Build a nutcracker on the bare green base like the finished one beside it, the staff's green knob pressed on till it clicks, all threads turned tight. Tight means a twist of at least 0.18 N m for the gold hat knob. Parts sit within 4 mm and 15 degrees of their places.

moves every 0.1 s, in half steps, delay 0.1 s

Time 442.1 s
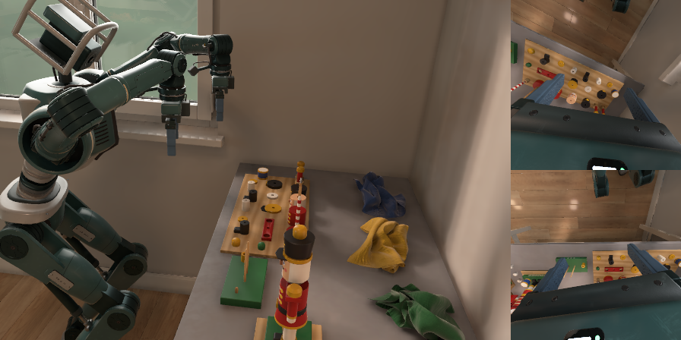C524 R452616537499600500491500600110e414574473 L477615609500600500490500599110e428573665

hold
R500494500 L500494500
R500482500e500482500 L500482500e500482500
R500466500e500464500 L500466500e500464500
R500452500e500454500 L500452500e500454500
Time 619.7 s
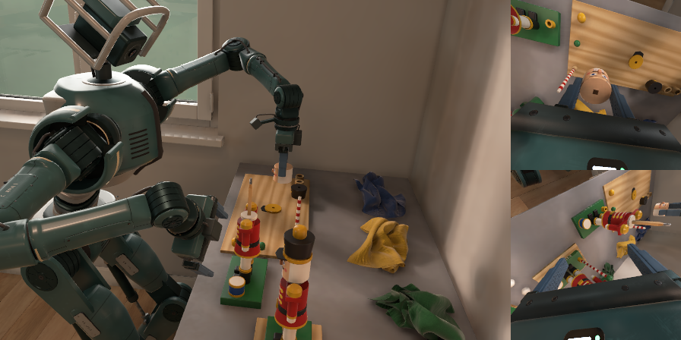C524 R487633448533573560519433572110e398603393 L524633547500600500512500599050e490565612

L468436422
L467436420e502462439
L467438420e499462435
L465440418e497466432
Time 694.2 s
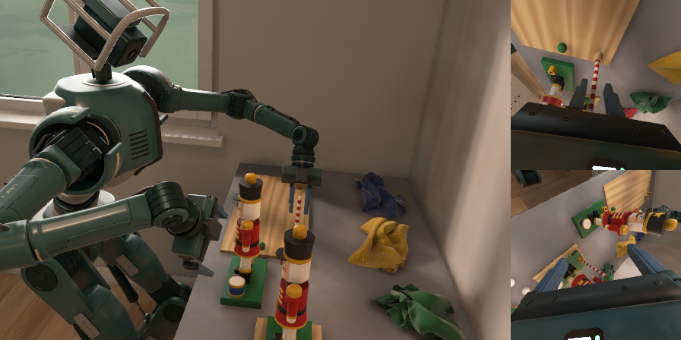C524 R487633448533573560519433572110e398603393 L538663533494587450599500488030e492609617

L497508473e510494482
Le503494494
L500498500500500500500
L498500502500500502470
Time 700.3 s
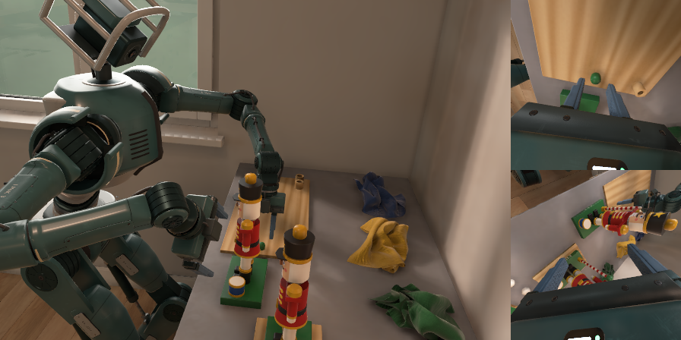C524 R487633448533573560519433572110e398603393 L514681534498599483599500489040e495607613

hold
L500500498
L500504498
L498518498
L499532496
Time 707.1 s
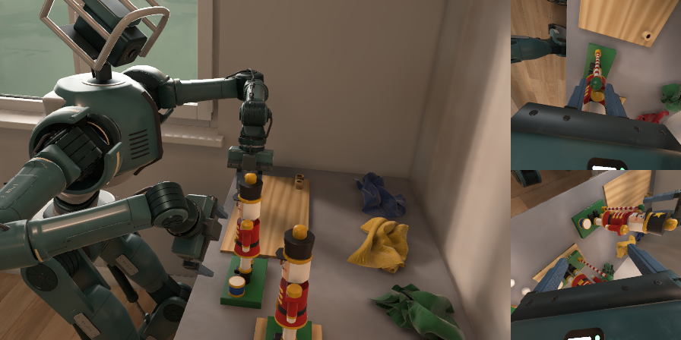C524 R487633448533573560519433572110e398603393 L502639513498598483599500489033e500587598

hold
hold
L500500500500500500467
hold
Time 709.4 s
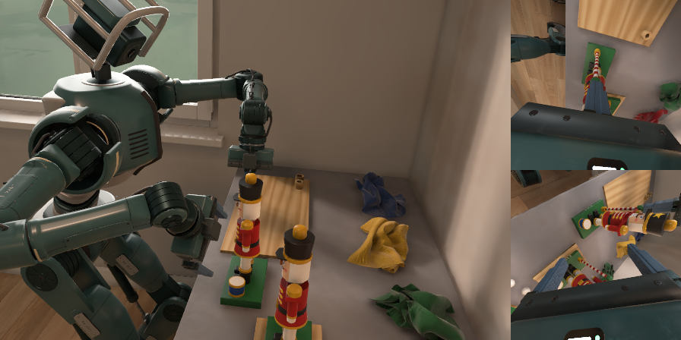C524 R487633448533573560519433572110e398603393 L503640513498598481599500489000e500588598

L498488502504498503540e499482496
L495468503504494501540e498476500
L490454508504488501540e496470501
L484464517506478501540
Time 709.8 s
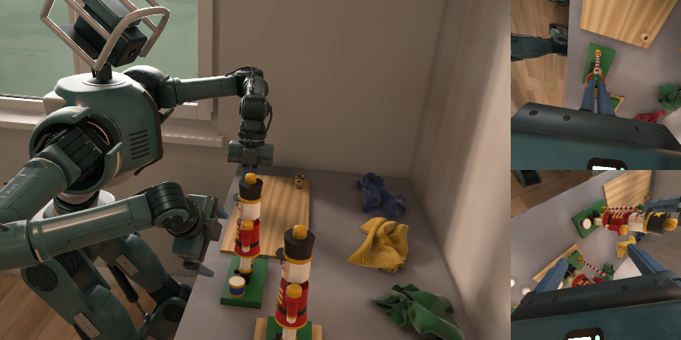C524 R487633448533573560519433572110e398603393 L502635514498599483600501492011e500585598

L479478526508468502540
L471484531510464502536
L469486533510464502500
L469490533510464502500
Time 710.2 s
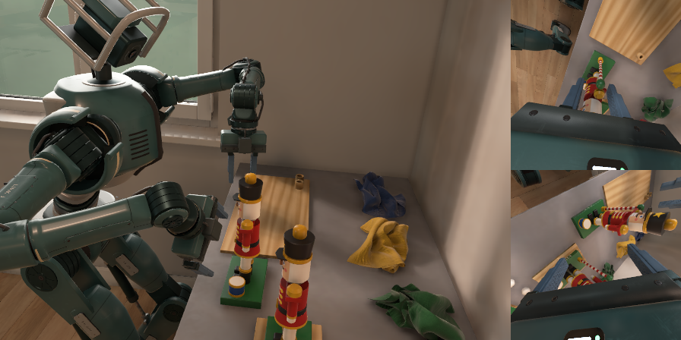C524 R487633448533573560519433572110e398603393 L496630520500599490598501518051e498579601

L469492533510464502500
L469492533507464504500
L471492533507464504500
L471494531510466502500e491478513
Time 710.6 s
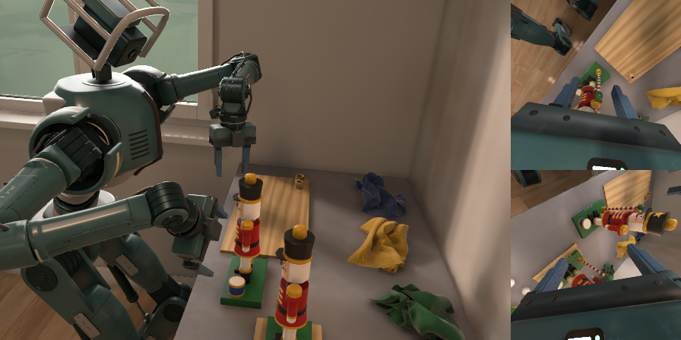C524 R487633448533573560519433572110e398603393 L490628527501600496590501544060e496575604

L475494526510470502500e493478507
L483496515506482501500e495486505
hold
hold
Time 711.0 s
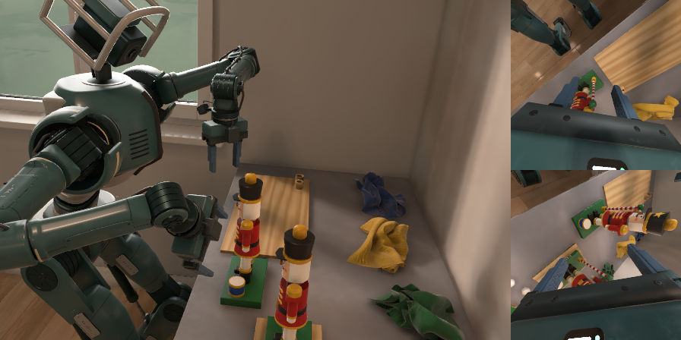C524 R487633448533573560519433572110e398603393 L486627531501600500583499556060e495572605

L500500500
hold
hold
hold
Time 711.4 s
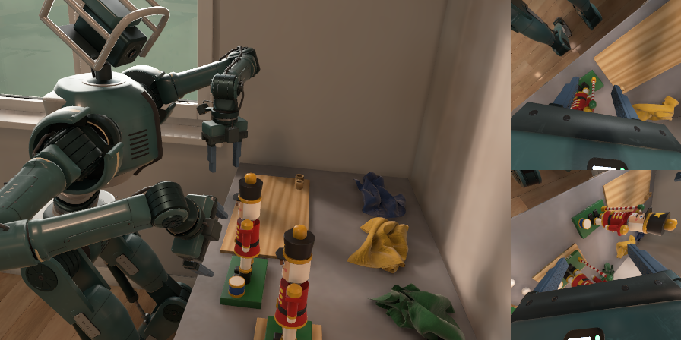C524 R487633448533573560519433572110e398603393 L486627531500600500583499556060e495572605

hold
hold
hold
hold
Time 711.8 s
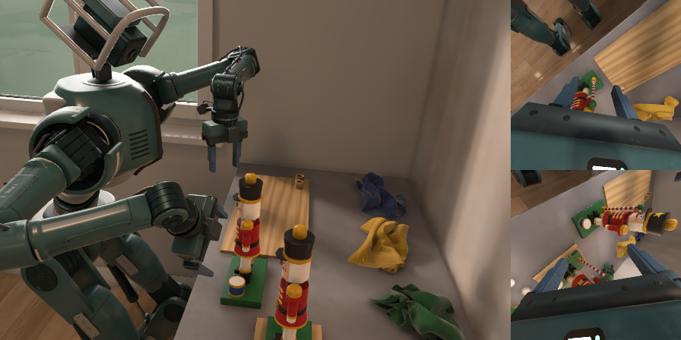C524 R487633448533573560519433572110e398603393 L486627531500600500583499556060e495572605

done
